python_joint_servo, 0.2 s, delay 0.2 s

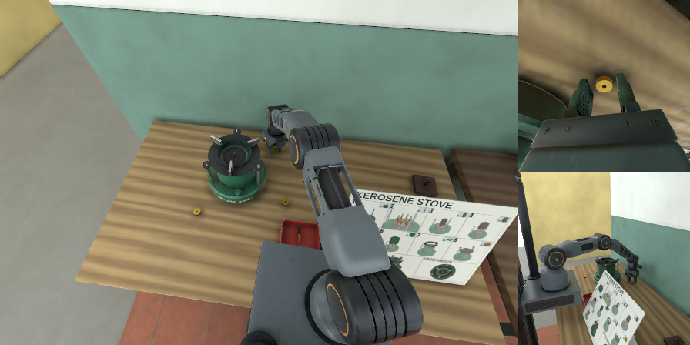R joints -20 79 49 0 52 -16, 622 207 25, -1 0 -100, 59 -81 0, 40. Torso joints 587. Base. Head 9 58. Camera 8 178 820, 52 8 -85, 16 -99 0
arm.servo_j([-0.352, 1.384, 0.858, 0.000, 0.908, -0.282])
arm.gripper.move(0.040)
torso.move(0.587)
base.move(0.000, 0.000, 0.000)
head.move(0.160, 1.019)

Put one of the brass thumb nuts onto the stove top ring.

arm.servo_j([-0.353, 1.419, 0.825, -0.001, 0.905, -0.282])
arm.gripper.move(0.000)
